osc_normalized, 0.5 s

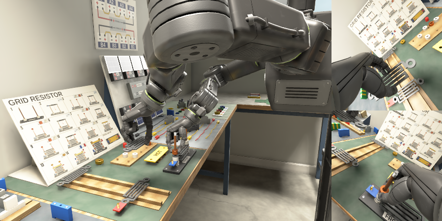R 403 45 68, -5 34 -94, 99 16 1, 8, tips 13 24 104, 13 51 106, 5 38 53, -9 35 47, -18 35 43. L 443 221 158, 0 1 -100, -100 1 0, 34, tips 13 -15 105, 20 -62 105, 5 -62 105, -9 -36 47, -17 -32 45. Base. Camera 133 766 378, 38 -90 -22, -92 -38 -2

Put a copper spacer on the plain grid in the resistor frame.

[-0.005, -0.002, -0.007, 0.000, 0.000, 0.000, 1.00, 0.000, 0.000, 0.000, 0.000, 0.000, 0.000, 0.000, 0.000, 0.000, 0.000, 0.000, 0.000, 0.000, 0.000, 0.000, 0.000, 0.000, 0.000, 0.000, 0.000, 0.000, 0.51, 0.000, 0.000, 0.000, 0.000, 0.000, 0.000, 0.000, 0.000, 0.000, 0.000, 0.000, 0.000, 0.000, 0.000, 0.000, 0.000, 0.000, 0.000]
